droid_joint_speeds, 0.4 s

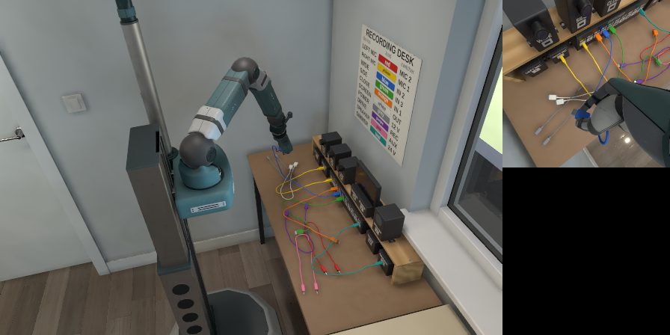R joints -48 60 91 15 122, 449 458 183, -4 71 -70, 32 -66 -68, 6, tips 13 32 124, 17 61 126, 7 45 63. Torso joints 804. Base. Camera 86 -1004 1219, 11 79 -60, 98 -20 -9

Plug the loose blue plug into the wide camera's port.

[-0.18, 0.64, -1.07, 0.65, 0.65, 1.00, 0.000, 0.000, 0.000, 0.000, 0.000, 0.000, 0.000, 0.000, 0.000, 0.000, 0.000, 0.000, 0.000]
